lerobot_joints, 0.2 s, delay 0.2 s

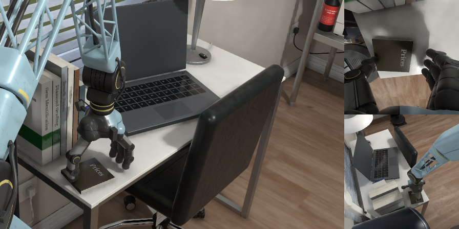R joints -28 54 -2 103 6 23 33, 638 290 34, -1 1 -100, 98 -20 -1, 121, tips 0 -73 176, 30 71 178, 0 71 178, -30 71 178. Torso joints 535. Camera -202 -493 954, 70 47 -54, 62 -77 12
{"j1.pos": -28.3, "j2.pos": 53.6, "j3.pos": -2.5, "j4.pos": 103.4, "j5.pos": 6.4, "j6.pos": 23.4, "j7.pos": 32.7, "grip.pos": 79, "thumb_x.pos": 0.0, "thumb_y.pos": -73.1, "thumb_z.pos": 175.8, "index_x.pos": 30.3, "index_y.pos": 70.5, "index_z.pos": 178.1, "middle_x.pos": 0.0, "middle_y.pos": 71.0, "middle_z.pos": 177.9, "ring_x.pos": -30.3, "ring_y.pos": 71.0, "ring_z.pos": 177.9, "t1.pos": 534.6}

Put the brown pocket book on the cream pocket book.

{"j1.pos": -30.8, "j2.pos": 49.9, "j3.pos": -3.5, "j4.pos": 108.2, "j5.pos": 6.3, "j6.pos": 21.3, "j7.pos": 33.9, "grip.pos": 79, "thumb_x.pos": 0.0, "thumb_y.pos": -72.9, "thumb_z.pos": 176.2, "index_x.pos": 30.3, "index_y.pos": 70.9, "index_z.pos": 178.1, "middle_x.pos": 0.0, "middle_y.pos": 71.0, "middle_z.pos": 177.7, "ring_x.pos": -30.3, "ring_y.pos": 71.0, "ring_z.pos": 177.7, "t1.pos": 534.9}
